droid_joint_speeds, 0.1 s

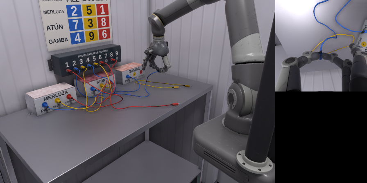R joints 33 21 36 98 -43 72 -15, 615 -77 116, 10 -13 -99, 99 10 9, 4, tips 0 -16 159, 30 98 175, 0 11 161, -30 97 175. Torso joints 681. Base. Camera -266 682 475, 76 -52 -39, -58 -82 -2

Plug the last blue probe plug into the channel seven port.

[0.53, -0.03, 0.61, 0.15, 0.07, -0.30, -1.07, 1.00, 0.000, 0.000, 0.000, 0.000, 0.000, 0.000, 0.000, 0.000, 0.000, 0.000, 0.000, 0.000, 0.001, 0.000, 0.000, 0.00]
